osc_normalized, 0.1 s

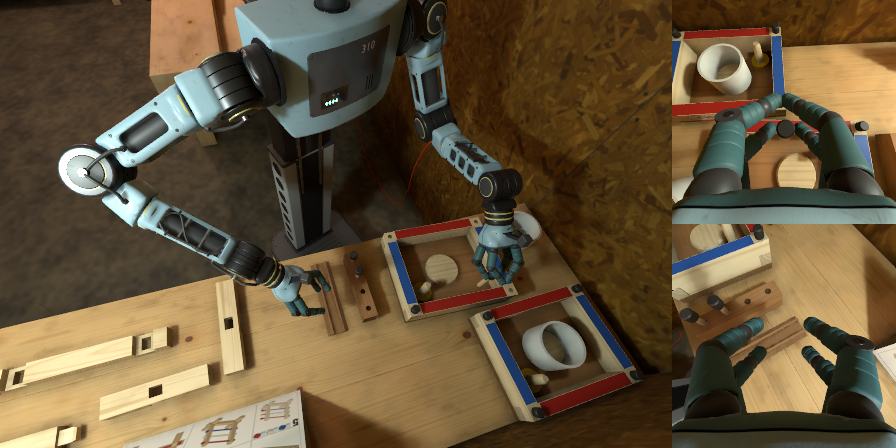R 382 -262 149, 53 47 -71, 65 -76 -1, 41, tips 18 -29 131, 19 28 131, -19 29 131, -19 -29 132. L 602 112 222, 66 -29 -70, -40 -91 0, 0, tips 19 4 131, 19 -9 131, -19 -15 131, -19 19 131. Base. Camera 571 -379 906, -39 32 -86, 58 81 4

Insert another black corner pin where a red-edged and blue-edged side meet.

[0.001, 0.002, 0.000, 0.000, 0.000, 0.000, 0.28, 0.000, 0.000, 0.000, 0.000, 0.000, 0.000, 0.000, 0.000, 0.000, 0.000, 0.000, 0.000, 0.089, 0.120, -0.016, 0.003, 0.003, 0.029, 1.00, 0.000, 0.000, 0.000, 0.000, 0.000, 0.000, 0.000, 0.000, 0.000, 0.000, 0.000, 0.000, 0.000, 0.000, 0.000]
